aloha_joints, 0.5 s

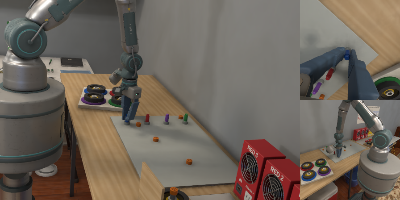R joints -13 43 125 6 11 -16, 444 119 39, 1 0 -100, -40 92 0, 15. Torso joints 269. Base. Camera 40 -1373 676, 30 89 -33, 95 -28 11
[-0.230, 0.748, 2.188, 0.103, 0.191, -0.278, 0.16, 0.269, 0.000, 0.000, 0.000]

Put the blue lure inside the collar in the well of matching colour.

[-0.234, 0.687, 2.203, 0.087, 0.236, -0.259, 0.00, 0.269, 0.000, 0.000, 0.000]
